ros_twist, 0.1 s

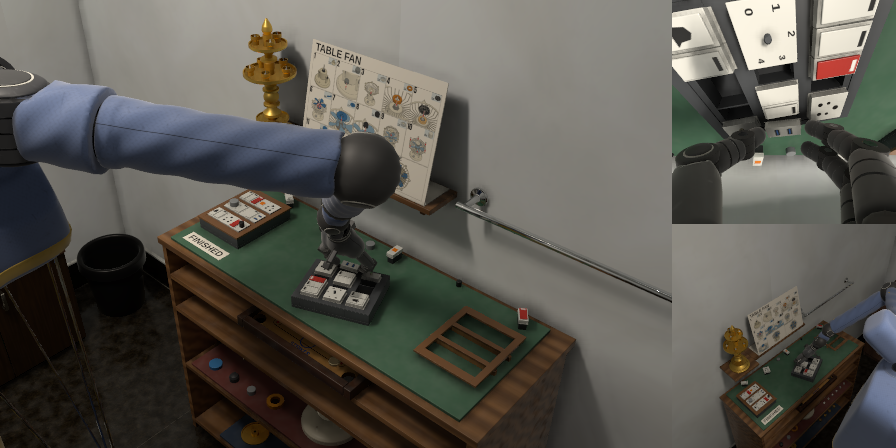R 782 -349 83, 48 21 -85, -16 98 16, 48, tips 0 -35 176, 15 36 178, -15 34 178. Base. Camera -388 -1335 1238, 62 55 -56, 66 -75 -1

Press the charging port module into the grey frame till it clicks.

twist: {linear: {x: 0.000, y: 0.000, z: 0.000}, angular: {x: 0.00, y: 0.00, z: 0.00}}
gripper: {position: 0.052}
thumb: {thumb_x: 0.000, thumb_y: 0.000, thumb_z: 0.000}
index: {index_x: 0.000, index_y: 0.000, index_z: 0.000}
middle: {middle_x: 0.000, middle_y: 0.000, middle_z: 0.000}
cmd_vel: {linear: {x: 0.000, y: 0.000}, angular: {z: 0.00}}
